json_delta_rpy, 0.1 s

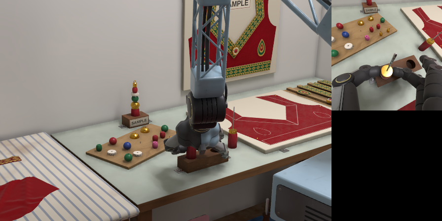R 747 -141 57, 59 -39 -71, -50 -86 6, 23, tips 0 -26 158, 30 95 176, 0 21 160, -30 95 176. Camera -307 873 696, 71 -62 -34, -66 -76 0

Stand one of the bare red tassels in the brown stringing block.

{"arm": {"position": {"x": 0.8, "y": 0.1, "z": -2.1}, "grip": 0.06}}
